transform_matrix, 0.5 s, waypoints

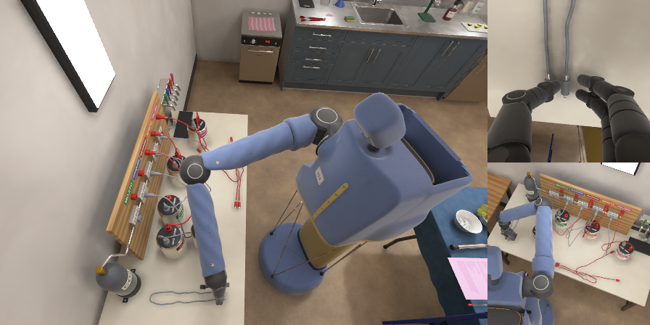R 637 156 36, -1 0 -100, -25 -97 0, 27, tips 0 -25 177, 15 24 178, -15 24 178. Base. Camera 657 349 1460, -21 -53 -82, -95 29 6
matrix: 0.969 -0.248 -0.013 0.637 -0.248 -0.969 0.003 0.156 -0.013 0.000 -1.000 0.036; gripper: 0.027; thumb: 0.000 -0.025 0.177; index: 0.015 0.024 0.178; middle: -0.015 0.024 0.178
base: 0.000 0.000 0.000

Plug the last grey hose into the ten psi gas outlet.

matrix: 0.969 -0.248 -0.009 0.637 -0.248 -0.969 0.005 0.159 -0.010 -0.002 -1.000 0.019
